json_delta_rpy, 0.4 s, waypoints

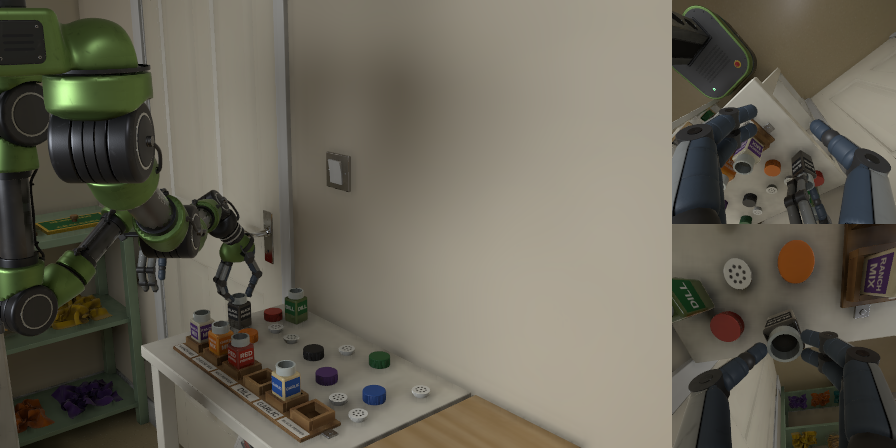R 571 267 937, -2 0 -100, -100 6 2, 36, tips 0 -27 145, 12 27 146, -12 26 146. L 393 351 992, 0 -1 -100, 71 70 0, 58, tips 0 38 145, 12 -37 147, -12 -37 147. Base. Camera -296 -1220 1596, 60 75 -27, 78 -62 -1

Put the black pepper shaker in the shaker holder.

{"right": {"position": {"x": -0.1, "y": 0.0, "z": -5.1}, "rotation": {"roll": 0.0, "pitch": -0.1, "yaw": 0.0}, "grip": 0.13, "thumb": {"thumb_x": 0.0, "thumb_y": 13.4, "thumb_z": -4.2}, "index": {"index_x": 0.0, "index_y": -10.9, "index_z": -3.0}, "middle": {"middle_x": 0.0, "middle_y": -9.8, "middle_z": -2.0}}, "left": {"position": {"x": -0.1, "y": -0.1, "z": 0.0}, "grip": 0.47, "thumb": {"thumb_x": 0.0, "thumb_y": 0.3, "thumb_z": 0.0}, "index": {"index_x": 0.0, "index_y": -0.4, "index_z": 0.0}, "middle": {"middle_x": 0.0, "middle_y": -0.3, "middle_z": 0.0}}, "base": {"forward": -0.2, "left": 0.2, "turn_left": 0.0}}
